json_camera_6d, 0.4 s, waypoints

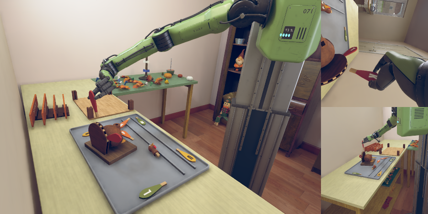R -255 -39 707, -51 66 -55, 77 6 -64, 16, tips 15 25 124, 15 68 125, 7 45 63, -11 43 56. Base. Camera 495, 6 -93 -37
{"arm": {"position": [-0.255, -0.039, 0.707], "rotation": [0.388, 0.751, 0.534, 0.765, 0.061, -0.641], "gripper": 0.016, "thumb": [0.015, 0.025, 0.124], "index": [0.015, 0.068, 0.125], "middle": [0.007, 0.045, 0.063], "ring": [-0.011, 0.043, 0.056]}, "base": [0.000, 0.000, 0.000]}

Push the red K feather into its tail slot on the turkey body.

{"arm": {"position": [-0.255, -0.038, 0.704], "rotation": [0.388, 0.750, 0.535, 0.766, 0.061, -0.640], "gripper": 0.001, "thumb": [0.017, 0.050, 0.116], "index": [0.018, 0.044, 0.117], "middle": [0.007, 0.045, 0.063], "ring": [-0.011, 0.043, 0.056]}, "base": [0.000, 0.000, -0.012]}
